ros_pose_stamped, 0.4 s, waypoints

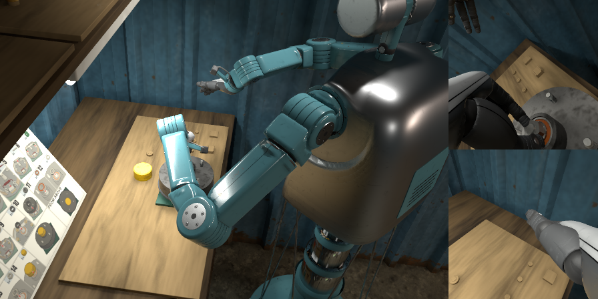R 494 144 214, 16 53 -83, 81 -55 -19, 29, tips 55 104 74, 26 143 98, 4 154 102. L 392 290 132, 1 0 -100, -67 75 -1, 7, tips 19 -31 124, 15 -61 125, 7 -44 63. Base. Camera -364 869 962, 56 -54 -63, -65 -76 7
right_pose: {position: {x: 0.4938, y: 0.1443, z: 0.2138}, orientation: {x: -0.858, y: -0.426, z: -0.198, w: 0.210}}
right_gripper: {position: 0.0292}
right_thumb: {thumb_x: 0.0554, thumb_y: 0.1038, thumb_z: 0.0738}
right_index: {index_x: 0.0263, index_y: 0.1426, index_z: 0.0985}
right_middle: {middle_x: 0.0043, middle_y: 0.1536, middle_z: 0.1019}
left_pose: {position: {x: 0.3922, y: 0.2895, z: 0.1324}, orientation: {x: -0.356, y: 0.934, z: -0.004, w: 0.003}}
left_gripper: {position: 0.0072}
left_thumb: {thumb_x: 0.0188, thumb_y: -0.0305, thumb_z: 0.1240}
left_index: {index_x: 0.0154, index_y: -0.0610, index_z: 0.1251}
left_middle: {middle_x: 0.0068, middle_y: -0.0445, middle_z: 0.0633}
base: {forward: 0.0000, left: 0.0000, turn_left: 0.000}

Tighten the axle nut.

right_pose: {position: {x: 0.4938, y: 0.1444, z: 0.2138}, orientation: {x: -0.857, y: -0.426, z: -0.198, w: 0.210}}
right_gripper: {position: 0.0278}
right_thumb: {thumb_x: 0.0555, thumb_y: 0.1038, thumb_z: 0.0738}
right_index: {index_x: 0.0271, index_y: 0.1434, index_z: 0.0969}
right_middle: {middle_x: 0.0044, middle_y: 0.1536, middle_z: 0.1020}
left_pose: {position: {x: 0.3908, y: 0.2881, z: 0.1324}, orientation: {x: -0.211, y: 0.977, z: -0.003, w: 0.003}}
left_gripper: {position: 0.0000}
left_thumb: {thumb_x: 0.0160, thumb_y: -0.0556, thumb_z: 0.1146}
left_index: {index_x: 0.0204, index_y: -0.0368, index_z: 0.1143}
left_middle: {middle_x: 0.0068, middle_y: -0.0444, middle_z: 0.0633}
base: {forward: -0.0001, left: 0.0000, turn_left: 0.000}
